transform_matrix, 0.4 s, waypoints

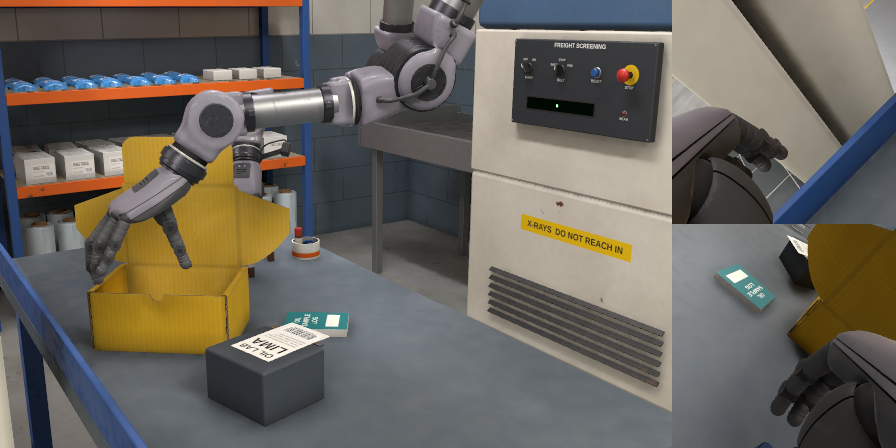R 342 -250 94, 0 0 -100, 34 94 0, 34, tips 15 22 124, 23 71 125, 5 72 125, -11 40 65, -27 38 59. L 600 169 180, 0 0 -100, -100 0 0, 96, tips 15 12 123, 26 -105 124, 5 -106 125, -16 -106 122, -40 -102 103. Base. Camera 700 1215 505, -33 -91 -26, -94 34 -1
right matrix: -0.942 0.336 0.000 0.342 0.336 0.942 0.003 -0.250 0.001 0.002 -1.000 0.094; gripper: 0.034; thumb: 0.015 0.022 0.124; index: 0.023 0.071 0.125; middle: 0.005 0.072 0.125; ring: -0.011 0.040 0.065; little: -0.027 0.038 0.059
left matrix: 0.000 -1.000 0.001 0.600 -1.000 0.000 0.001 0.169 -0.001 -0.001 -1.000 0.180; gripper: 0.096; thumb: 0.015 0.012 0.123; index: 0.026 -0.105 0.124; middle: 0.005 -0.106 0.125; ring: -0.016 -0.106 0.122; little: -0.040 -0.102 0.103
base: 0.000 0.000 0.000

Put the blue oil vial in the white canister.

right matrix: -0.947 0.320 0.000 0.345 0.320 0.947 0.003 -0.248 0.001 0.002 -1.000 0.091; thumb: 0.015 0.023 0.124; index: 0.022 0.071 0.125; ring: -0.011 0.040 0.066
left matrix: 0.000 -1.000 0.000 0.599 -1.000 0.000 0.000 0.168 0.000 0.000 -1.000 0.179
